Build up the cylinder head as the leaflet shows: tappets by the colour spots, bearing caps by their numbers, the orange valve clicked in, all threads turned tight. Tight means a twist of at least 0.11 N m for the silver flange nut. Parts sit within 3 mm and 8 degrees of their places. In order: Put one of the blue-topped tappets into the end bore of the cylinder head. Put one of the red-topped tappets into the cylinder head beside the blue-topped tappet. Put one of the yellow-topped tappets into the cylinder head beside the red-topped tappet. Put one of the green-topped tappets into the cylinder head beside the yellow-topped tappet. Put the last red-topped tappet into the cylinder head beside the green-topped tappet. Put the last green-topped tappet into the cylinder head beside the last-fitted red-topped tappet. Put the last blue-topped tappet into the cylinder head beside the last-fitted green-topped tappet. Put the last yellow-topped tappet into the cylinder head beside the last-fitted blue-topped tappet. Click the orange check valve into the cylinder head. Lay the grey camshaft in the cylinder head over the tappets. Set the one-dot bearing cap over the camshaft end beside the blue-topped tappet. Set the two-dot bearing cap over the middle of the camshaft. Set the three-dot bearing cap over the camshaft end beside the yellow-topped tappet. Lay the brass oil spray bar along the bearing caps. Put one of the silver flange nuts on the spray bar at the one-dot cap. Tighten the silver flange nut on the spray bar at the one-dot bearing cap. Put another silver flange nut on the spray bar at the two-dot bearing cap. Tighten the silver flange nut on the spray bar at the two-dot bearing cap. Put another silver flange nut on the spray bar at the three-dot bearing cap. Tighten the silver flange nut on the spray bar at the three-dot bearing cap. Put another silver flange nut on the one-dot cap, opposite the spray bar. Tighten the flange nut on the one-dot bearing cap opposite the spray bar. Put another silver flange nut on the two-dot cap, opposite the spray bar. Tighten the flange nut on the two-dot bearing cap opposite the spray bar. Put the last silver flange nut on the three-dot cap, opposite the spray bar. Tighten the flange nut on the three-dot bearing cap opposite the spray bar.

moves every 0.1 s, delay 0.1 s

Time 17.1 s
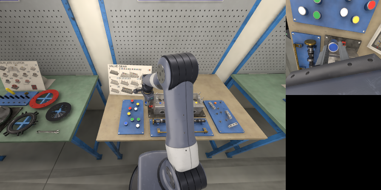C548 R508656374499600500456500590028e525542312 E500548

R535468517500515499500
R537477518500516500500
R538490519500517500500
R537503518500517500500
R527521513500513499500
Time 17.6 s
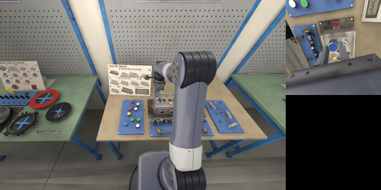C548 R527642384499600500485500599028e534540312 E500548

R516535507500507499500
R506533502
R502524499501501500500
R500512498
hold
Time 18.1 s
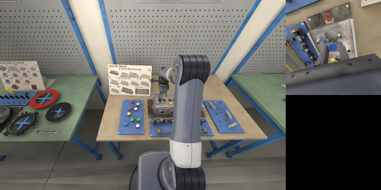C548 R536656388500600500498500600028e537547320 E500548

R500499499
hold
hold
R501502499
R501504499
R501505499
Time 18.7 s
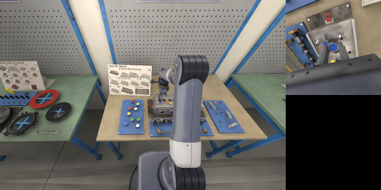C548 R536658388500600500498500600028e537548321 E500548

R500504499
R500504499
R500504499
R501505498
R501505498
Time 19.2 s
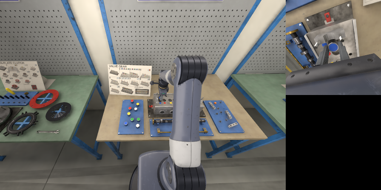C548 R535661388500600500498500600028e537549322 E500548

R501505499
R500504499
R501506499
R502507499
R502505499
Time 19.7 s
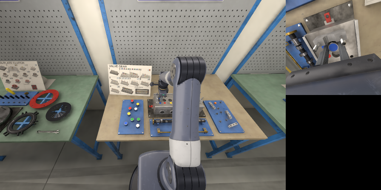C548 R535664388499600500498500600028e537550324 E500548

R502505499
R502505499
R502504499
R502503499
hold
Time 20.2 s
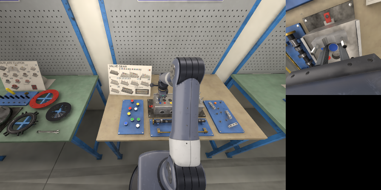C548 R535666388499600500498500600028e537551325 E500548

hold
R502501499
R502500499500500500513
hold
R501499499
hold
R500497499
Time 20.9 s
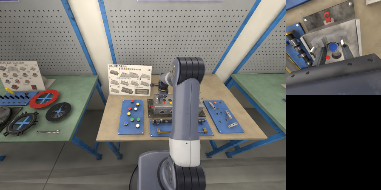C548 R536666388499600500498500600041e537551325 E500548

R500488499
R500476499
R499463500
R494457501
R478465504
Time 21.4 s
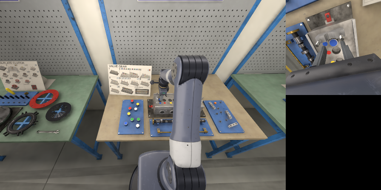C548 R535657388499600500498500600041e537547320 E500548

R462481508
R454498510
R454512510
R456522510
R457527509500500500500
